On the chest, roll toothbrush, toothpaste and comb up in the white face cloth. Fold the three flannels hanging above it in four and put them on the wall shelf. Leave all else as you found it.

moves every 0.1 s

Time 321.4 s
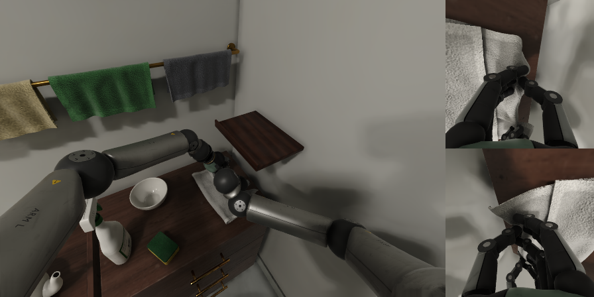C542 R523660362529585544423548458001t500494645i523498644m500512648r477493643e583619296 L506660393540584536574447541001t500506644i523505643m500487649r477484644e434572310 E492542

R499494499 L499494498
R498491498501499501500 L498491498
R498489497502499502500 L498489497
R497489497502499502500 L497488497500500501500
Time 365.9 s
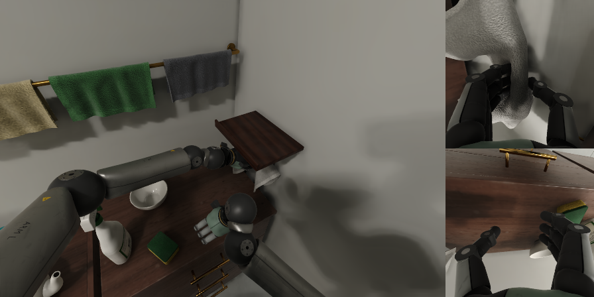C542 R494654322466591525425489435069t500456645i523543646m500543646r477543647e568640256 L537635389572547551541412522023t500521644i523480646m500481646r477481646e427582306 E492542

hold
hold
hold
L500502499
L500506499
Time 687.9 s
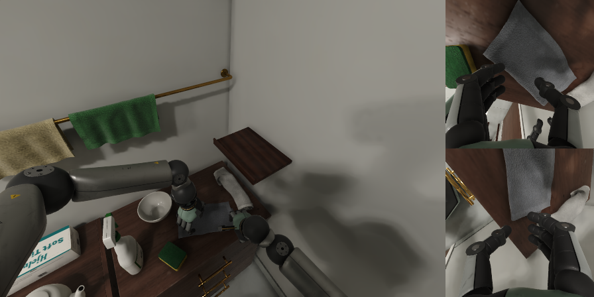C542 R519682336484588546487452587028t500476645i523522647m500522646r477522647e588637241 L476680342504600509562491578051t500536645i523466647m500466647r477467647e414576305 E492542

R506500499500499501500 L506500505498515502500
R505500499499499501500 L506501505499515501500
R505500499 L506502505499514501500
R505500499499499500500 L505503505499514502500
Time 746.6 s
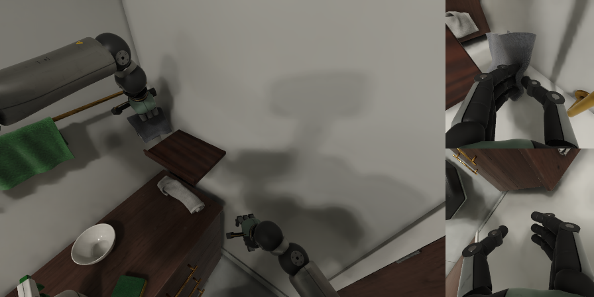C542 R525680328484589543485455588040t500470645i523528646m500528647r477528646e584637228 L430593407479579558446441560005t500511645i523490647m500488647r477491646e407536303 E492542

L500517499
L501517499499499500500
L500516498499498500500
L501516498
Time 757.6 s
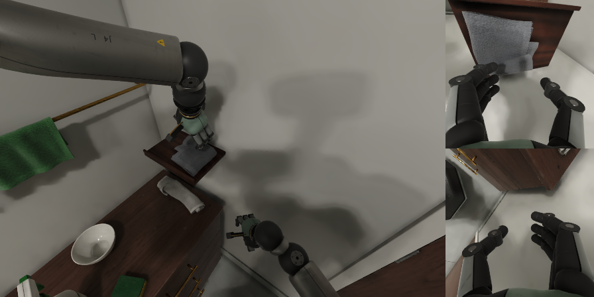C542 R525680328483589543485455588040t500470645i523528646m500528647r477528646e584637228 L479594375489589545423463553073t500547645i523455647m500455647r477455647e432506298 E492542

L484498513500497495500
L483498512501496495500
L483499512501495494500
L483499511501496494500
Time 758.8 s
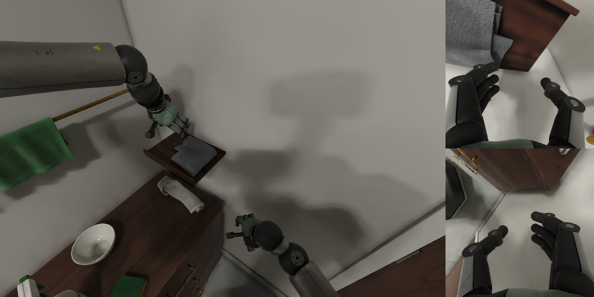C542 R525680328484589543485455588040t500470645i523528646m500528647r477528646e584637228 L457599391505587549406488532074t500547645i523455647m500455647r477455647e410518297 E492542

L488514505501497496500e492510501
L491515504501498498500
L495516503
L497514502
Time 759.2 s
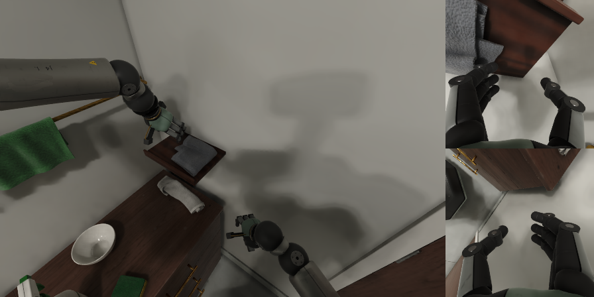C542 R525680328484589543485455588040t500470645i523528646m500528647r477528646e584637228 L452607394507586550405491529074t500547645i523455647m500455647r477455647e407522298 E492542

L499510501
hold
L500500499
L500499498
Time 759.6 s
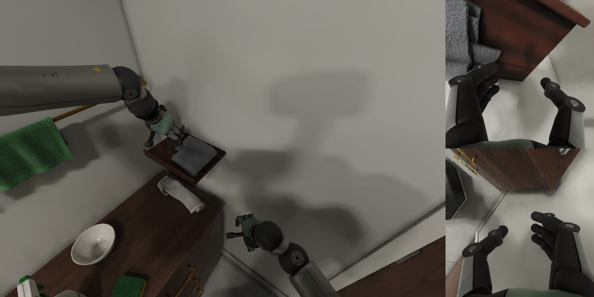C542 R525680328484589543485455588040t500470645i523528646m500528647r477528646e584637228 L452609394507586550405491529074t500547645i523455647m500455647r477455647e407524298 E492542

hold
hold
hold
L501501499
L501503498
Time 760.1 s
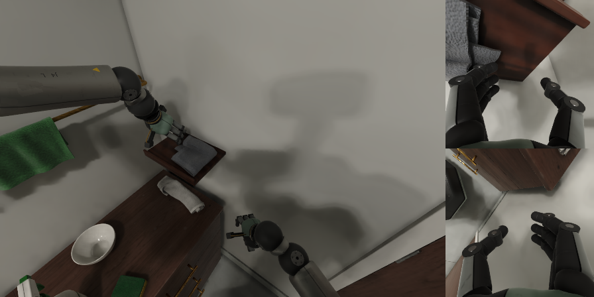C542 R525680328484589543485455588040t500470645i523528646m500528647r477528646e584637228 L452610394507586550405491529074t500547645i523455647m500455647r477455647e407524298 E492542

L501504498
L501505498
L501506498
L501507498
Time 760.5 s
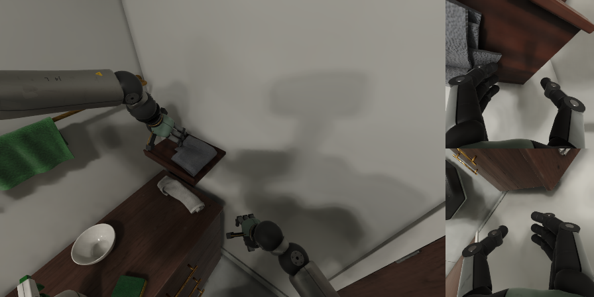C542 R525680328484589543485455588040t500470645i523528646m500528647r477528646e584637228 L452612394507586550405491529074t500547645i523455647m500455647r477455647e407525299 E492542

L500505498
L500503498
L500503499
hold
hold
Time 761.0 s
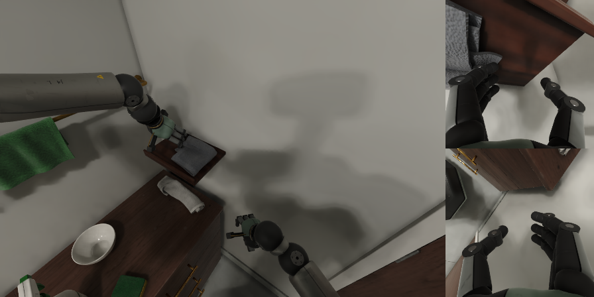C542 R525680329483589543485455588040t500470645i523528646m500528647r477528646e584637229 L453614394508586550405492529074t500547645i523456646m500455647r477455647e406526300 E492542

L499502498i500498500
L498502496
L497501495
L496501493
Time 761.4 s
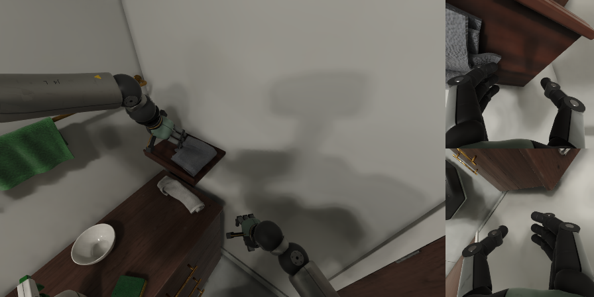C542 R525680328483589543485455588040t500470645i523528646m500528647r477528646e584637228 L452614393508586550405492529074t500547645i523454646m500455647r477455647e405526299 E492542

L495501492
L495501491i500499501
L494501491
L494501490
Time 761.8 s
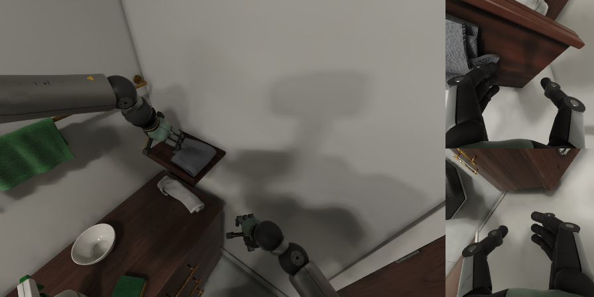C542 R525680328483589543485455588040t500470645i523528646m500528647r477528646e584637228 L450613390508586550405492529074t500547645i523453647m500455647r477455647e403526297 E492542

L494501490
L494502490i500501500
L494502491i500502500
L494502491e497497497
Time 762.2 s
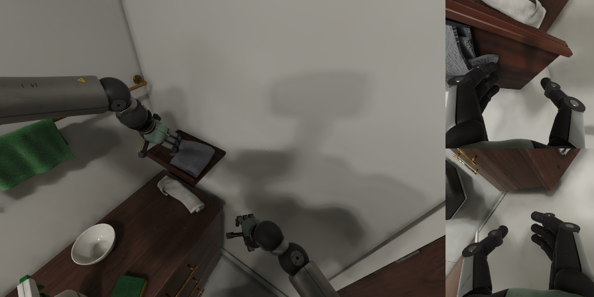C542 R525680329483589543485455588040t500470645i523528646m500528647r477528646e584637229 L448613387508586550405492529074t500547645i523453647m500455647r477455647e399525295 E492542

L495501492
L496501493
L497502494i500502501
L497501495
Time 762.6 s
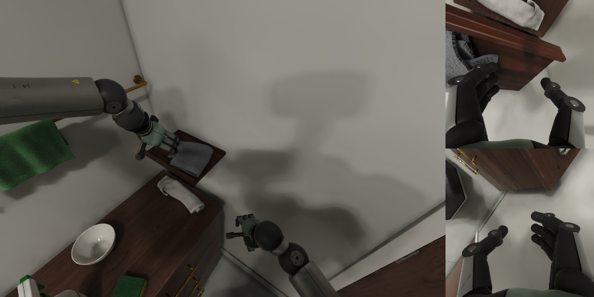C542 R525680329484589543485455588040t500470645i523528646m500528647r477528646e584637229 L447614385508586550405492529074t500547645i523454647m500455647r477455647e398524293 E492542

L498501496
Li500502500
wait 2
L498502496
L498501495i500501500
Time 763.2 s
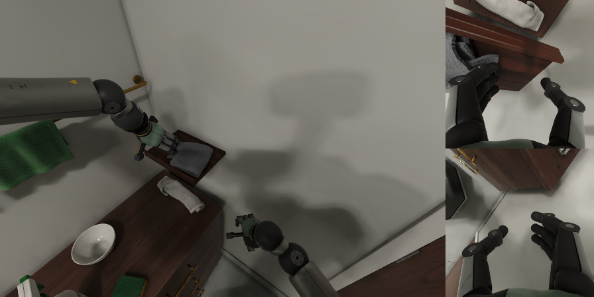C542 R525680329483589543485455588040t500470645i523528646m500528647r477528646e584637229 L446614384508586550405492529074t500547645i523455647m500455647r477455647e397524293 E492542

L497501494
L497501493
L497501493
L498501494
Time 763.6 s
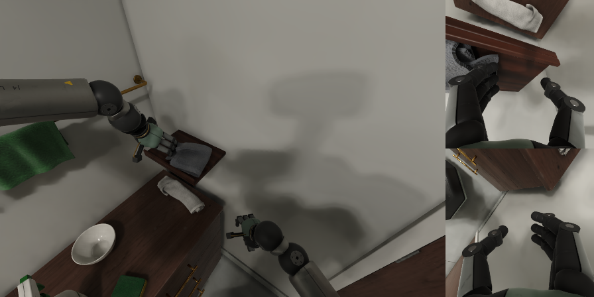C542 R525680329484589543485455588040t500470645i523528646m500528647r477528646e584637229 L445614382508586550405491529074t500547645i523455647m500455647r477455647e396524292 E492542

L498501496
Li500499500
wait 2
L499497499t500497500i500504500m500504500r500503500
L498493500t500494500i500507500m500507500r500507500
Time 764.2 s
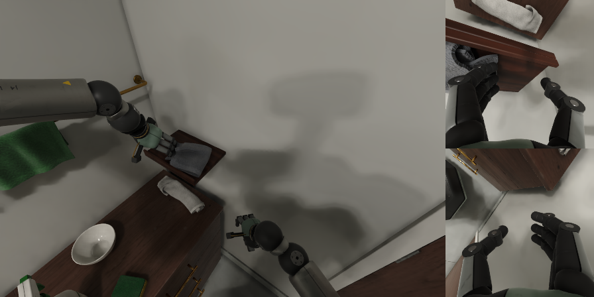C542 R525680329484589543485455588040t500470645i523528646m500528647r477528646e584637229 L445613382508586550405491529074t500547645i523455646m500455647r477455647e395524291 E492542

L497488502t500490500i500511500m500510500r500510500
L496484502t500489500i500512500m500511500r500511500
L498481500t500490500i500505500m500505500r500505500
L499481498500501500500t500495500i500505500m500505500r500505500
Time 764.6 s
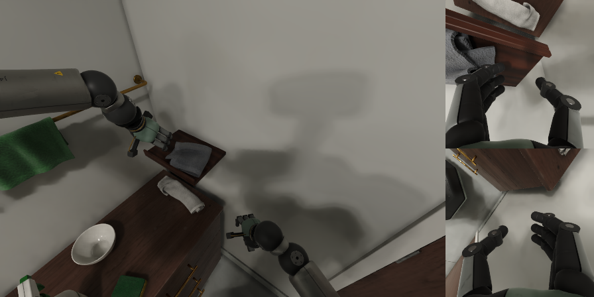C542 R525680328484589543485455588040t500470645i523528646m500528647r477528646e584637228 L443607383507586550405491529052t500536645i523467646m500466647r477466647e395521290 E492542

L499481498500503501500t500499500i500501500m500501500r500501500
L499482496500504502500t500496499i500503500m500503500r500503500
L499481495501505503500t500498500i500501500m500501500e501488494
L499481494501506503500t500497500i500501500m500502500
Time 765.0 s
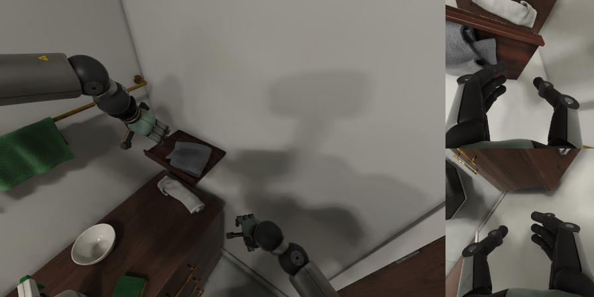C542 R525680328484589543485455588040t500470645i523528646m500528647r477528646e584637228 L443599382508586550407488535047t500533645i523469647m500469647r477468647e394517287 E492542

L498482494501506503500t500493499i500504499m500504499r500504499
L497484494501506503500t500499500i500501500m500501500r500501500
L498487494501506503500t500501500
L499492495501505502500r500499500
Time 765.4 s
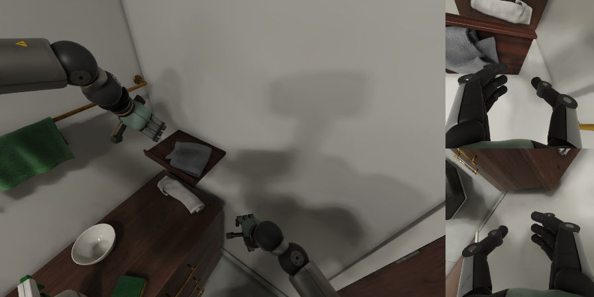C542 R525680329484589543485455588040t500470645i523528646m500528647r477528646e584637229 L442593380509586551411484543042t500530645i523470646m500470646r477470647e393514283 E492542

L500495497
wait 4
L501499499
hold
hold
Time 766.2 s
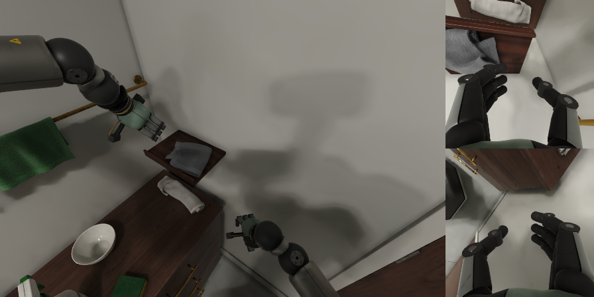C542 R525680329484589543485455588040t500470645i523528646m500528647r477528646e584637229 L442591379510585551412483545044t500532645i523470646m500470647r477470647e392513283 E492542

L502494496500502502500t500498500i500502500m500502500r500502500
L504489493501505504500t500495500i500505500m500505500r500505500
L506483490501508506500m500505500
L506479487501509508500t500495500i500505500m500505500r500505500
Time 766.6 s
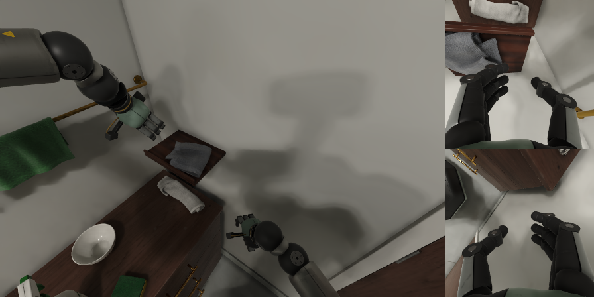C542 R525680328484589543485455588040t500470645i523528646m500528647r477528646e584637228 L443587377508585551417478551037t500529645i523474646m500474647r477473647e393511281 E492542

L507475486501511508500t500499500i500501500m500501500r500501500e508482491
L508475486501511509500t500495499i500502500m500503500r500502500
L508475486501511509500t500498500m500502500r500502500
L508476487500511509500t500497500i500502500
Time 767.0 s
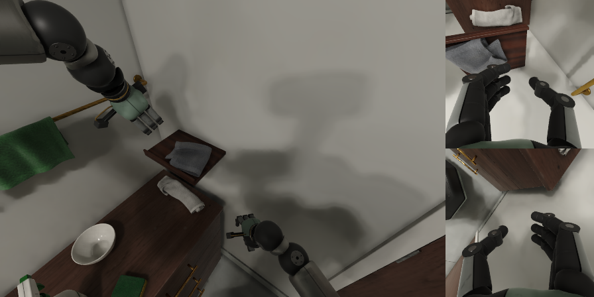C542 R525680329484589543485455588040t500470645i523528646m500528647r477528646e584637229 L446576371506585552430466563030t500525644i523476646m500477647r477476646e396502276 E492542

L507476487500511509500t500500501i500501500r500501500
L508475486501512509500
L508475485501512509500
L507475486501511508500
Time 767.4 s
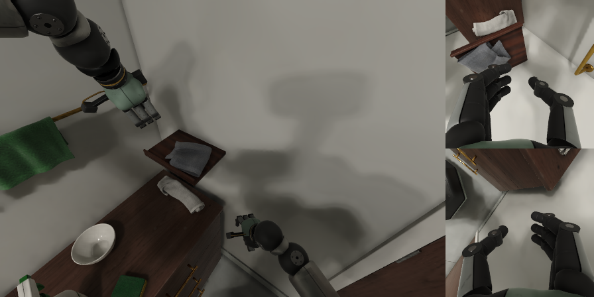C542 R525680329484589543485455588040t500470645i523528646m500528647r477528646e584637228 L449566366503585552448457574030t500525645i523477646m500477647r477477646e398496272 E492542

L507476486501511508500e509484489
L507478487501510508500
L506482490500508507500
L504487493500506505500
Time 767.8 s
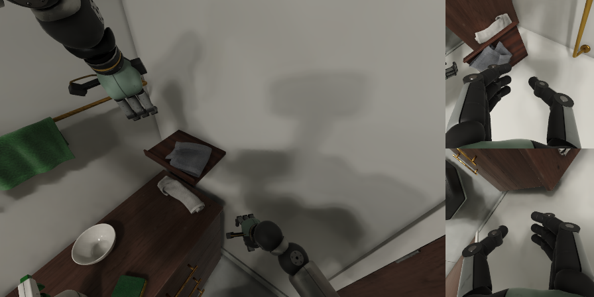C542 R525680329484589543485455588040t500470645i523528646m500528647r477528646e584637229 L452558361502585553463451579030t500525645i523477646m500477647r477477646e401490267 E492542

L502493496
hold
hold
hold
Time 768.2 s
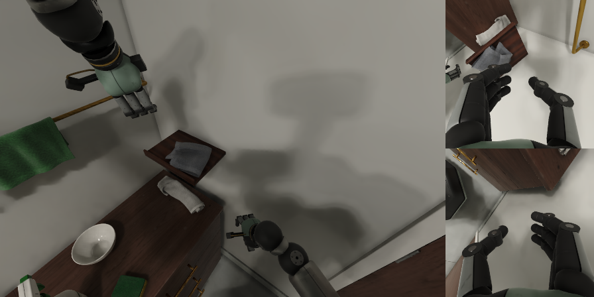C542 R525680329484589543485455588040t500470645i523528646m500528647r477528646e584637229 L452555360501585553468450581030t500525645i523477646m500477647r477477646e402489266 E492542

B500500507
B500500520
B500500533
B500500545
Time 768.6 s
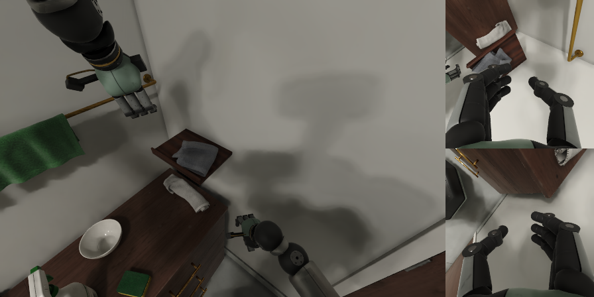C542 R525680329483589543485455588040t500470645i523528646m500528647r477528646e583637229 L452555360501585553468450581030t500525645i523477646m500477647r477477646e401489266 E492542

B500500556
B500500564
B500500570
B500500572
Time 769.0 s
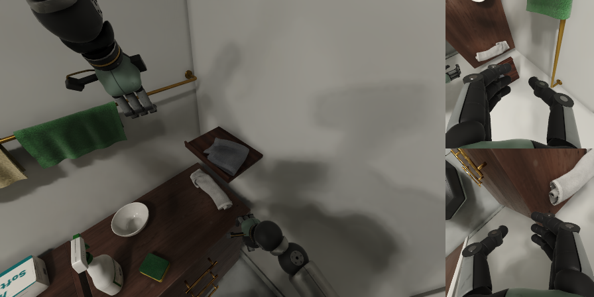C542 R525680329484589543485455588040t500470645i523528646m500528647r477528646e584637229 L452555360501585553468450581030t500525645i523477646m500477647r477477646e402489266 E492542

B500500573
B500500569
B500500564
B500500557
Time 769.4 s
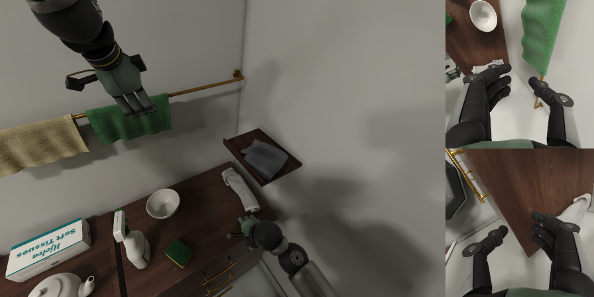C542 R525680329484589543485455588040t500470645i523528646m500528647r477528646e584637229 L452555360501585553468450581030t500525645i523477646m500477647r477477646e402489266 E492542

B500500547
B500500534
B500500521
hold
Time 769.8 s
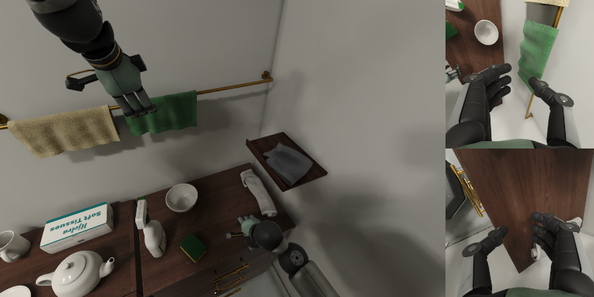C542 R525680329484589543485455588040t500470645i523528646m500528647r477528646e584637229 L452555360501585553468450581030t500525645i523477646m500477647r477477646e402490266 E492542

hold
R501499500i500501500m500501500 B500500500
R500496505501501502500t500498500i500503500m500503500r500502500 L500499499
R500492512503502503500 L498499500
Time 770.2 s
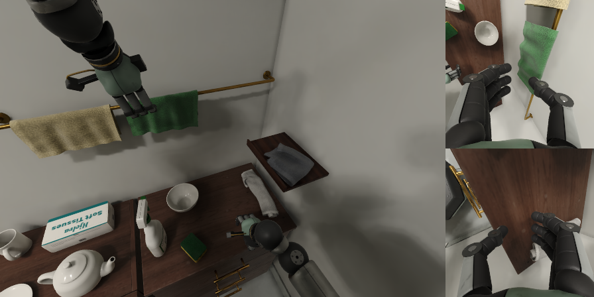C542 R525679330483588543486454588041t500470645i523529647m500529647r477528646e582638228 L452555360501585553468450581030t500525645i523477646m500477647r477477646e401489266 E492542

R500488518505502504500r500502500 L497499500
R500484523506503505500 L497499501
R498481525506503506500 L497499501501500501500
R496479524507502505500 L497500501
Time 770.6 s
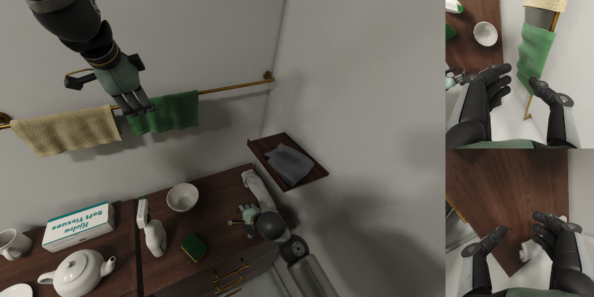C542 R525673340478583551493447584044t500468645i523531647m500530647r477530646e576639230 L451555361501585553468450580030t500525645i523477646m500477647r477477646e402490266 E492542

R493477522508501504500 L497499502
R492476521509500503500 L497499503
R492476520509500502500 L496499503501500501500
R492475518509500502500 L495499503
